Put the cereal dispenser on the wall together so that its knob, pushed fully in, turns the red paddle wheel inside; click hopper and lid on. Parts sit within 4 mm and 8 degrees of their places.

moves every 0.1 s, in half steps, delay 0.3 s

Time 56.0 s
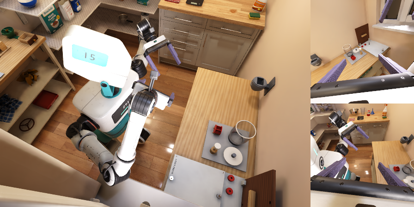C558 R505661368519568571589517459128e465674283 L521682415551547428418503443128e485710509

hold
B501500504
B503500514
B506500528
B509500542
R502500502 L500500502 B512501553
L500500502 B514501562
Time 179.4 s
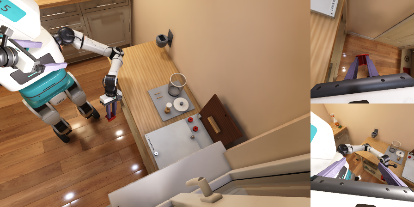C563 R410655377533568566580517442128e355669302 L462766357497592461430470435029e463732453

L546434586508482479500e506438558
L539436588507480481500e501442563
L533442582504480485500e494442565
L525452574503480488500e489450561
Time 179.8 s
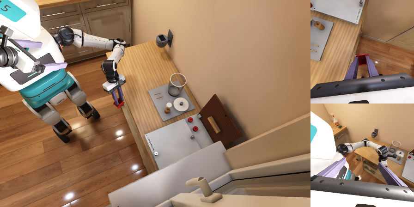C563 R410655377533568566580517442128e355669302 L474750375517594470435488425029e466721463

L515464556502484492500
L510476538500490494500
L505490518
L501498504
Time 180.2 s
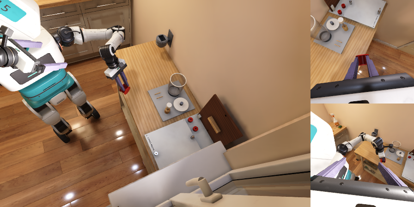C563 R410655377533568566580517442128e355669302 L482738394533592477446498416029e465708477

hold
hold
hold
hold
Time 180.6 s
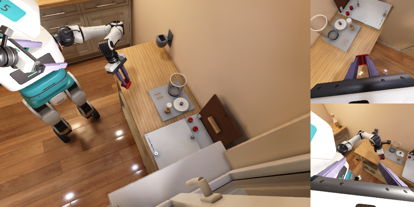C563 R410655377533568566580517442128e355669302 L483735399537591478450500413029e463706481

L502500499
hold
L501500498
hold
hold
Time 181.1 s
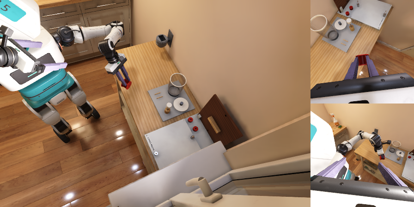C563 R410655377533568566580517442128e355669302 L483735399536591478450499413029e463706481

B501500499
B508500496
B519500489
B532499481
L503502495502500501500 B544499474
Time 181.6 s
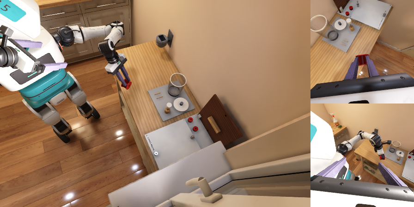C563 R410655377533568565580517442128e355669302 L483735398536591478450499413029e464706480

B553499469
R501500496 B558498466
B561498465
R498500498 B560498465
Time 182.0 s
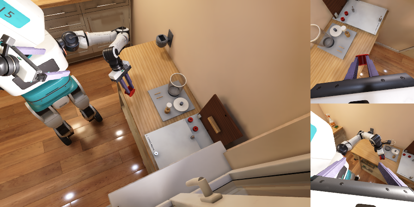C563 R417655365536568563576517438128e358669292 L491734382535590476445500416029e476706465

B556498466
B550498470
B541499476
B529500483
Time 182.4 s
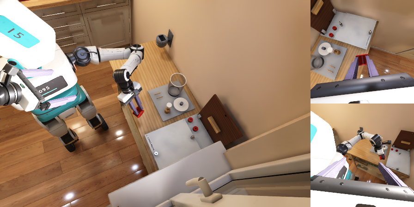C563 R430655337543568559569517430128e363669272 L506735346533591473437500423029e499706430

B515500491
R498498508 B504500499
B500500507
B502500515
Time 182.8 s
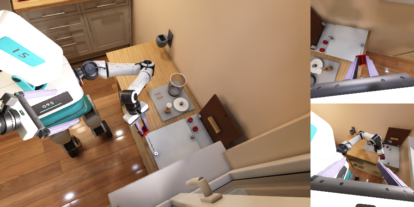C563 R438655316547568556564518425128e365669256 L513735319530591471431500428029e514706403

L502502500 B506500523
L502502500 B509500532
L502500502 B510500539
B511501546
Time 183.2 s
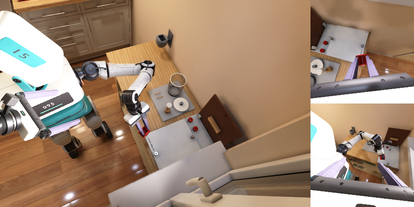C563 R438655318546568557565517426128e368669256 L514734322531590471432500426029e513706406

B513501553
B514501559
R502502500 L500500500500498500500 B515501564
L499500502 B516501569
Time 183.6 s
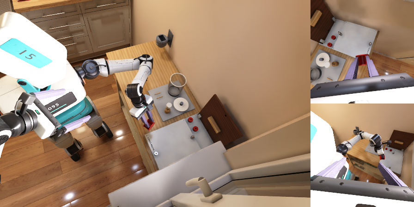C563 R447655322538568563575517436128e389669251 L522734337535591476443500418029e509706423

B518501574
B518501577
B518501579
R499498502 B519501580
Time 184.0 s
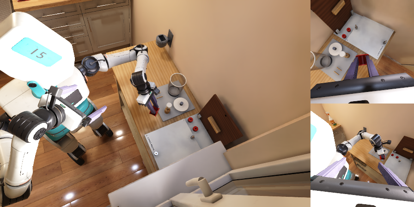C563 R459655331525568569586517452128e418669249 L529734361539590483462500408029e498706443

B519501581
B519502581
B519502580
B519501578
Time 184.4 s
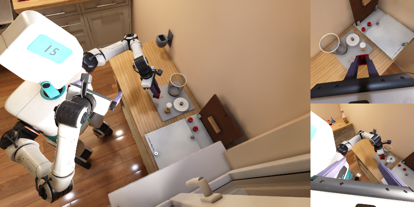C563 R469655343509568573594517472128e442669253 L531734387542590492482500402029e486706458

B518501575
B517501571
B515501567
B514501562
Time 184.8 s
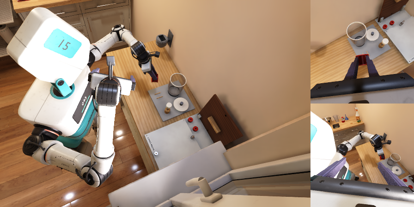C563 R479655361489568572598517499128e480669269 L526735420542591504510500400029e460706477

B513501556
B512501550
B510500543
B509500536
